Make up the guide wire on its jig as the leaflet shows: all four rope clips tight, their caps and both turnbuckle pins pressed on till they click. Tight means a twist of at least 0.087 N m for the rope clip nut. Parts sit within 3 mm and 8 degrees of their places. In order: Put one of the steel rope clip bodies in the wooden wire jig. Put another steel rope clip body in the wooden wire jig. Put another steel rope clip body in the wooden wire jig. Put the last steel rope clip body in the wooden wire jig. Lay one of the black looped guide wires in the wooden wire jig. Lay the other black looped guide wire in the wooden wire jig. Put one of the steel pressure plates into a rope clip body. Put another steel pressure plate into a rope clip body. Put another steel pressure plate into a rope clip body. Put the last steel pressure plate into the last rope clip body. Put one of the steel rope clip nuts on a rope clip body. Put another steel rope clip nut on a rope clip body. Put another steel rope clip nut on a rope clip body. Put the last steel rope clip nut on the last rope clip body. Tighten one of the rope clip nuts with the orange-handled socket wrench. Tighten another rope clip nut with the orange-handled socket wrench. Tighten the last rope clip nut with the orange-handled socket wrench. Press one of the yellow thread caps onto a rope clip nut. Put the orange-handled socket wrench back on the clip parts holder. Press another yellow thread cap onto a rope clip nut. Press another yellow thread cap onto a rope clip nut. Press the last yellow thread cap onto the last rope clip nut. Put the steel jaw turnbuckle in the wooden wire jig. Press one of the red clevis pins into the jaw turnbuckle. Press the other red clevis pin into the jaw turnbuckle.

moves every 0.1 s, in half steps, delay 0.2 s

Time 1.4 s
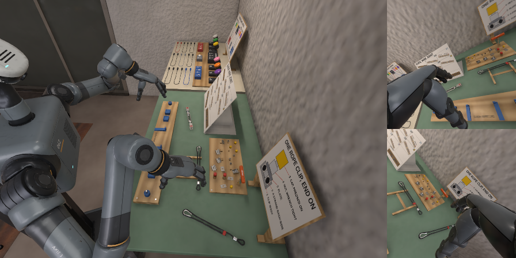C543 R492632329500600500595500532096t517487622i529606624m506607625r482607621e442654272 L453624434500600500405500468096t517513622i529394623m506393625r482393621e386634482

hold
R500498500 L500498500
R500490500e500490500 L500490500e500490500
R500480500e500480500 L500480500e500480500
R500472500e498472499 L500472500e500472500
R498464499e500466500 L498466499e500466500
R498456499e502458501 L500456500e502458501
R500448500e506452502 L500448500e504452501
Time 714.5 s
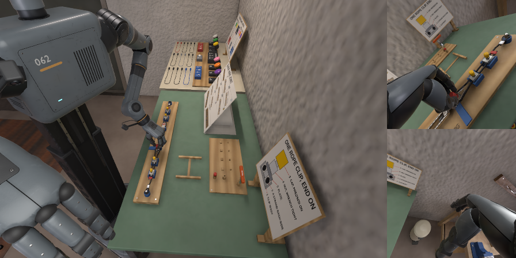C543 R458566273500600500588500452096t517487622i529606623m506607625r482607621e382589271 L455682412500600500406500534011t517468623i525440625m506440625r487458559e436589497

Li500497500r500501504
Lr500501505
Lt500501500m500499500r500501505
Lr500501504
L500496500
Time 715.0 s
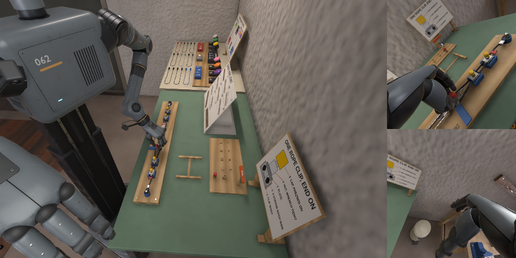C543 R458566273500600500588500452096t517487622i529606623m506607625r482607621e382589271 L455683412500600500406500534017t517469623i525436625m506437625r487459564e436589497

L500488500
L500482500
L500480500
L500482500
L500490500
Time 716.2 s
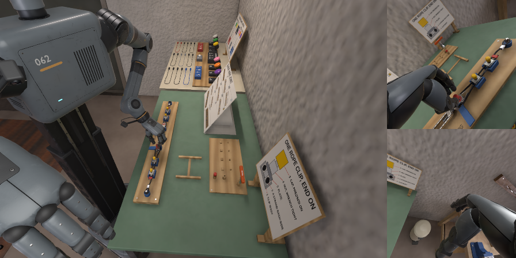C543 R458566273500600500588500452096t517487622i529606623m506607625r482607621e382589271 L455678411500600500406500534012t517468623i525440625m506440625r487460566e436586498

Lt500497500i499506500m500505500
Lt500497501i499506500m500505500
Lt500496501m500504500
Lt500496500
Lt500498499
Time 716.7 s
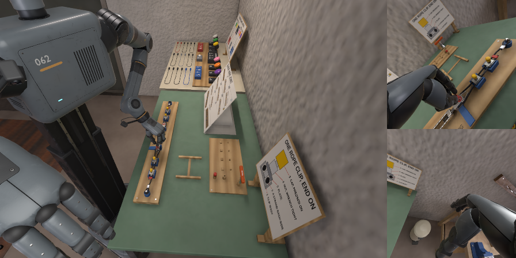C543 R458566273500600500588500452096t517487622i529606623m506607625r482607621e382589271 L455678411500600500406500534001t517464624i524446625m506446625r487460566e436586498

Lt500493498i500503499m500503499r500500499
L500504500t501488496i500506497m500505497r500500497
L500506500t502484494i499508496m500507496
L500508500t501493498i500504498m500502499r500500497
L500510500t501498499i500502499m500500501r500500497
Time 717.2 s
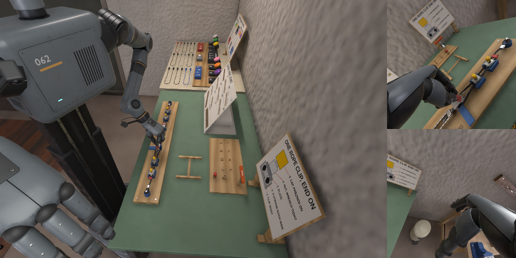C543 R458566273500600500588500452096t517487622i529606623m506607625r482607621e382589271 L455678411500600500406500534000t516458623i524449625m506451624r487460564e436587498

L500510500t500499499m500500501r500500497
L499512502t501492497i500506498m500502499r500499498
L499514502t502486495i499508497m500504498r500499498
L499516502t502485495m500504498r500499498
L499518502i499509497r500499497
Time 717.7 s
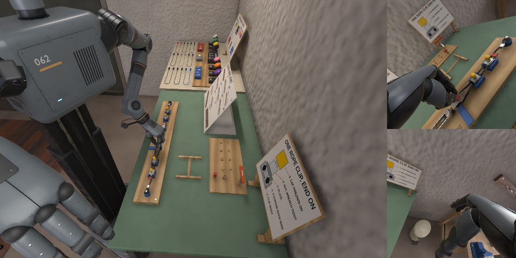C543 R458566273500600500588500452096t517487622i529606623m506607625r482607621e382589271 L455680411500600500406500534000t517459623i524449624m506452623r487459560e436588498

L501516503i499510497
Lr500499498
L499500502
Lt502487496i499508497
L502502501t502489496i500505497m500503498
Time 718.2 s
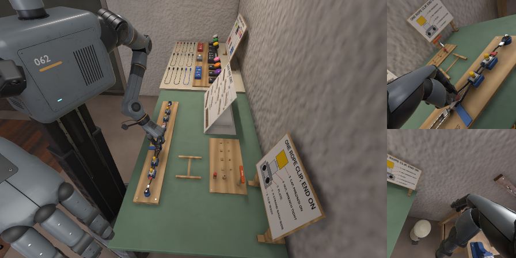C543 R458566273500600500588500452096t517487622i529606623m506607625r482607621e382589271 L455682411500600500406500534000t516459623i524450625m506452623r486458557e435589497

Lt502490497i500504498m500502499r500500501
Lt502492498i500503499m500501500
Lt502491497i500503498r500501502
L502496501t502492498i500501499m500500499r500501502
L508478498t501500499i500495501m500493501r500501504
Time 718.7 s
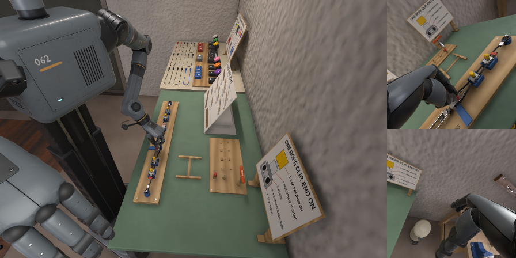C543 R458566273500600500588500452096t517487622i529606623m506607625r482607621e382589271 L455681411500600500406500534000t516459624i524450625m506452623r487458558e435588497

L527468489t501511500i501486501m500484502r500501506
L554474474t501515500i501484501m500486501r500502507
L580486460i501485499m500486500r500501505e538522480
L595494453e546530471
L600498452500498500500e548534465
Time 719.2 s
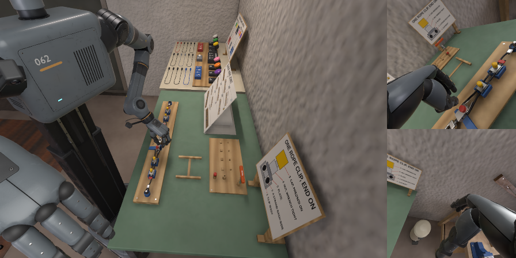C543 R458566274500600500588500452096t517487622i529606623m506607625r482607621e382589271 L463676408500600500406500534016t517470624i525438626m506437625r487460565e438588497

L599500451e549534463
L599498451e550532459
L597498452e551528457
L599500454e551524453
L600500452498498499500e551522450
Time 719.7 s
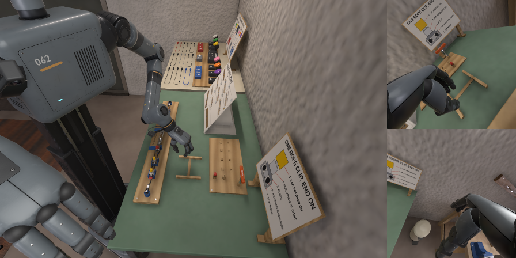C543 R458566273500600500588500452096t517487622i529606623m506607625r482607621e382589271 L492676393500600500406500533027t517474624i525432625m506431624r487460567e454598485

L597500452e550518447
L592500453e548514448
L584500458
L571502466
L554504474
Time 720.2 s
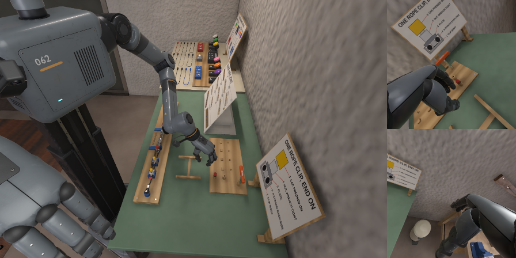C543 R458566273500600500588500452096t517487622i529606623m506607625r482607621e382589271 L518677380500600500406500533027t517474624i525432625m506431624r487460567e467603471

L538508483
L524508490
L511504495
hold
hold
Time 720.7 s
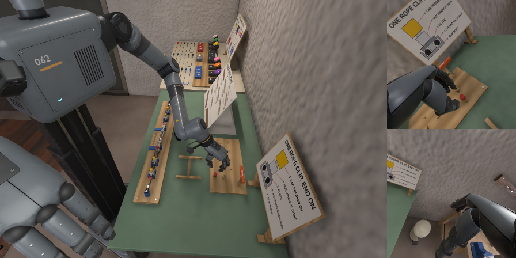C543 R458566273500600500588500452096t517487622i529606623m506607625r482607621e382589271 L528678375500600500406500533027t517474624i525432625m506431624r487460567e471604464

hold
hold
L498510496
L497518491
L493520488
L495520489
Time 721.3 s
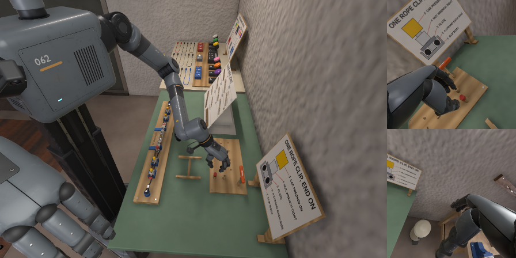C543 R458566273500600500588500452096t517487622i529606623m506607625r482607621e382589271 L527679375500600500406500533027t517474624i525432625m506431624r487460567e471605464

L497522493
L499522497
L500520500
L499518502e502502494
L500514500
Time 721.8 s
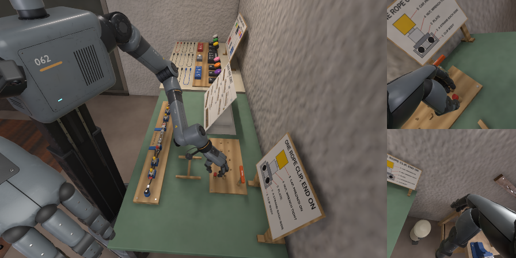C543 R458566273500600500588500452096t517487622i529606623m506607625r482607621e382589271 L526685373500600500406500533027t517474624i525432625m506431624r487460567e469608460

L500510500
hold
hold
hold
Lt500494500i499506500m500504500
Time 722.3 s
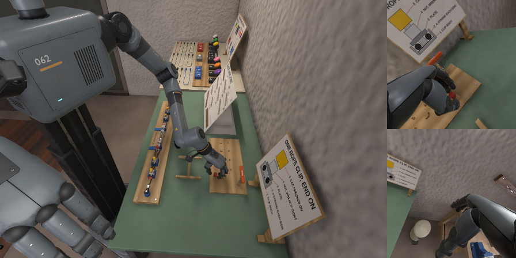C543 R458566273500600500588500452096t517487622i529606623m506607625r482607621e382589271 L526688373500600500406500533027t517474624i525432625m506431624r487460567e469608459

hold
Lt500494500i499506500m500504501
Lt500495500i499506500m500504501
Lt500496500i499506500m500505500
Lt500496500i499506500m500506500
Lt500496500i499507500m500506500
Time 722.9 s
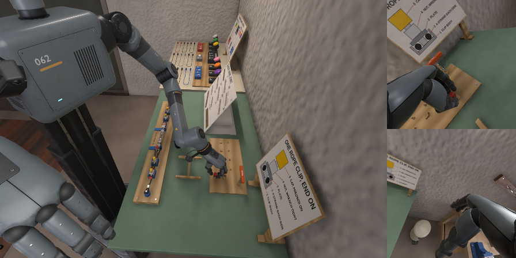C543 R458566273500600500588500452096t517487622i529606623m506607625r482607621e382589271 L526688373500600500406500533014t517468624i525439625m506436625r487460567e469608459

Lt500499499i500504499m500501499
Lt500495498m500502498r500500499
Lt500493498i500502498r500500497
Lt500495499i500501499m500501499
Lr500500497
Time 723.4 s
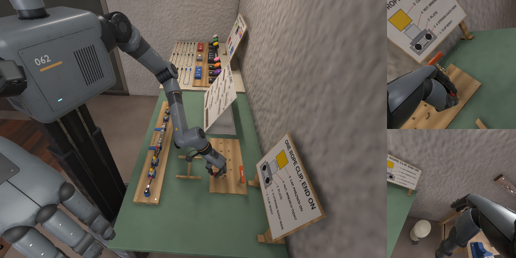C543 R458567273500600500588500452096t517487622i529606623m506607625r482607621e382589271 L526688373500600500406500533007t517466623i524444625m506440624r487460566e469608459

Lm500502499r500500497
Lr500499498
hold
L500492500
L500480500
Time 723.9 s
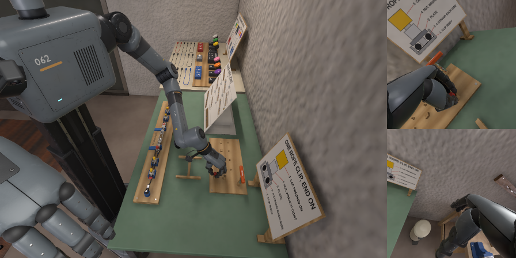C543 R458566273500600500588500452096t517487622i529606623m506607625r482607621e382589271 L526688373500600500406500533007t517465624i524444625m506439624r487459562e469608459

L498464503
L494450506
L480450525
L459462550e485472562
L440476571t501496499i500503499m500503499r500500499e470466576
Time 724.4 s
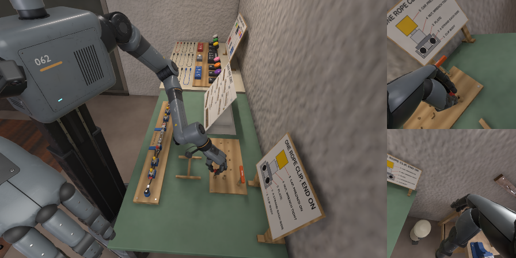C543 R458567273500600500588500452096t517487622i529606623m506607625r482607621e382589271 L525680374500600499406501533007t517465624i524444625m506439624r487459562e469605465

L432490582t501495498e459464578
L430498585t502494498r500500498e454460575
L430500585i500503499m500503499r500499498e452454571
L430500583t501495499e451448566
L430502583e451444561
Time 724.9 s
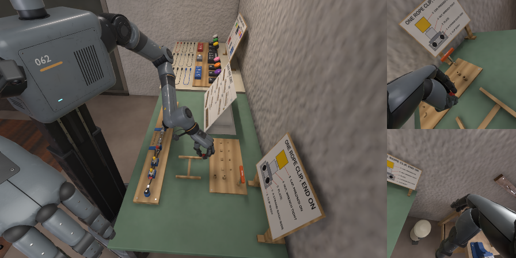C543 R458566274500600500588500452096t517487622i529606623m506607625r482607621e382589271 L509675394500600499405501533007t517465623i524444625m506440624r487459560e459594486

L430502585e453438555
L430502585e456434550
L428502584e459432542
L428502584e460428538
L430500585e464428529
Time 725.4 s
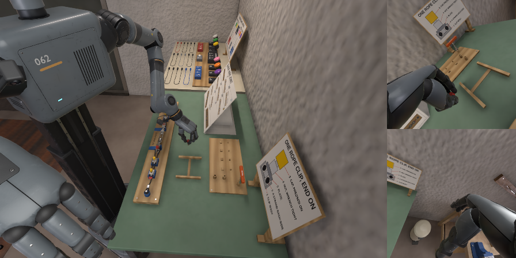C543 R458567273500600500588500452096t517487622i529606623m506607625r482607621e382589271 L491675417500600499405500533007t518465623i524444625m506440624r487458559e446577500

L430502585e470428523
L431502584e475436515
L433502581e481440511
L441504573e499448504
L446504565e521456497
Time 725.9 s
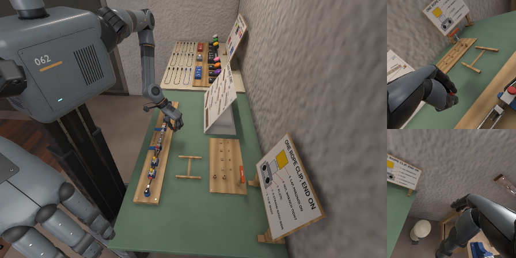C543 R458567273500600500588500452096t517487622i529606623m506607625r482607621e382589271 L472675439500600499405500532007t518465623i524444625m506440624r487458559e439559506

L455504556e522468496
L464506546e516478498
L472510534t500496499e508494498
L483512522m500502499r500501501e498506499
L489512512m500502500e494508501
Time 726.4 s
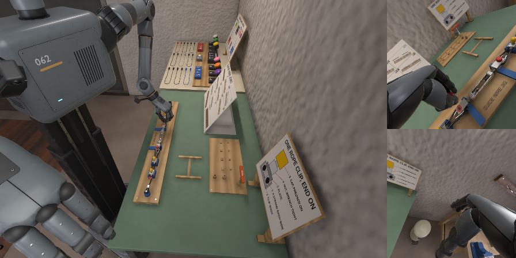C543 R458566273500600500588500452096t517487622i529606623m506607625r482607621e382589271 L460676454500600499405500532007t518465623i524444625m506440624r487458559e443551506

Lt500496499
hold
hold
hold
hold
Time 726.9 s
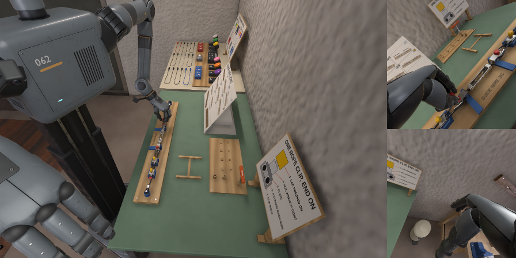C543 R458566273500600500588500452096t517487622i529606623m506607625r482607621e382589271 L458678457500600500405500532007t517465623i524444625m506440625r487459560e442552506

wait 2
L500502500
hold
L501504503
hold
L500504500
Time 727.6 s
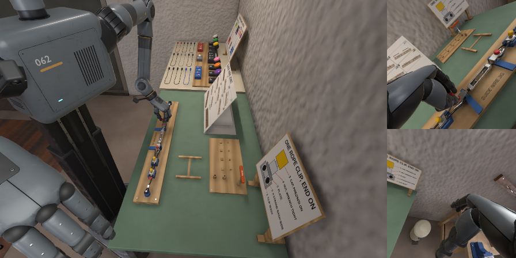C543 R458566273500600500588500452096t517487622i529606623m506607625r482607621e382589271 L458678457500600500405500532007t517465623i524444625m506440625r487459560e442552506

hold
L500502500
L500502500
hold
L500502500
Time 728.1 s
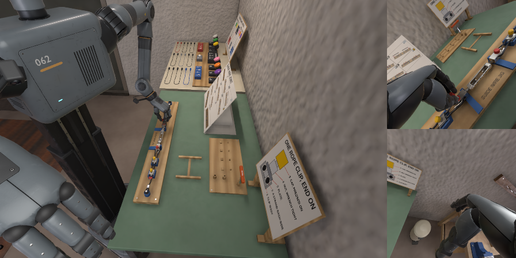C543 R458566273500600500588500452096t517487622i529606623m506607625r482607621e382589271 L458679457500600500405500532007t517465623i524444625m506440625r487459560e442553506

L500504500
L500506500
L500506500i500502500m500503499r500500501
L500508500
L500508500
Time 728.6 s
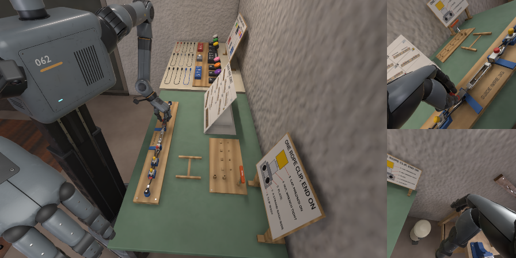C543 R458566273500600500588500452096t517487622i529606623m506607625r482607621e382589271 L458680457500600500405500532007t517465623i524444625m506440625r487459560e441555506

L500508500
L499508502
L500498500t500495499i500502499m500503498
L500496500r500500499
hold
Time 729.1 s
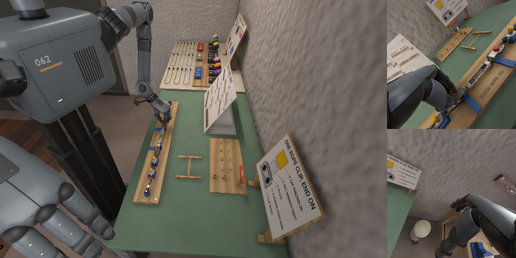C543 R458566273500600500588500452096t517487622i529606623m506607625r482607621e382589271 L458682457500600500405500532007t517465623i524444625m506440625r487459561e440556506

hold
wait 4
L499500502r500499499
hold
L499502502
L500502500
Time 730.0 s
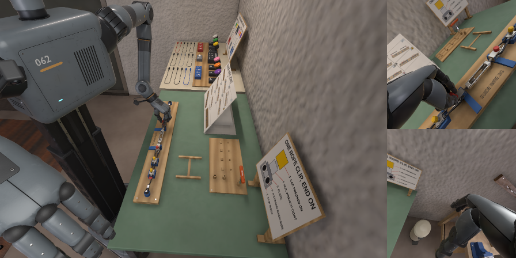C543 R458566273500600500588500452096t517487622i529606623m506607625r482607621e382589271 L458681457500600500405500532007t517465624i524444625m506440624r487458559e440556506

L500502500
L500502500
L500502500
L500504500
hold
L500504500
